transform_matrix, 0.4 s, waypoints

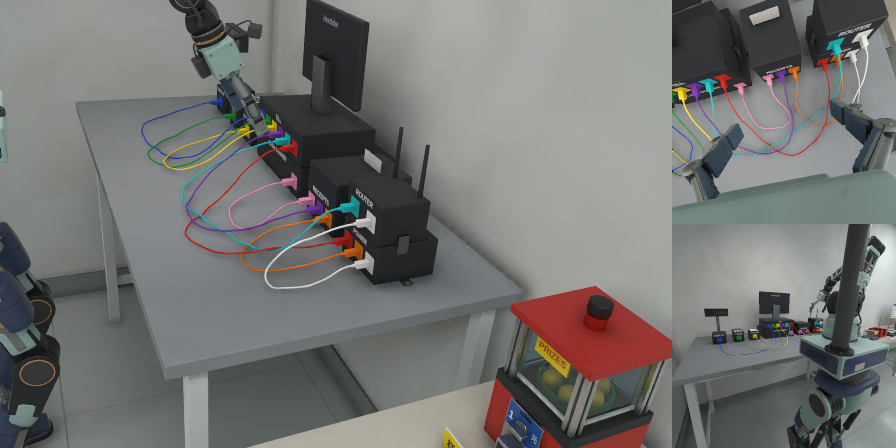R 559 -326 1110, 44 2 -90, 2 -100 -1, 138. Base. Camera 163 -1550 1547, 40 80 -46, 91 -41 8
matrix: 0.895 0.016 0.445 0.559 0.009 -1.000 0.016 -0.326 0.445 -0.011 -0.895 1.110; gripper: 0.138
base: 0.000 0.000 0.000

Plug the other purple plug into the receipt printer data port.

done
